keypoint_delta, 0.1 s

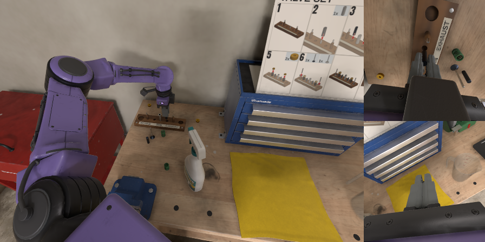R 422 274 129, 38 64 67, 87 1 -50, 4. L -78 590 584, 0 100 0, -14 0 -99, 11. Base. Head 35 48. Camera 1547, 0 74 67, 100 0 0

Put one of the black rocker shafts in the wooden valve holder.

R500500500504500497496500502 L501504499501500505499500496 B500500500 E499500
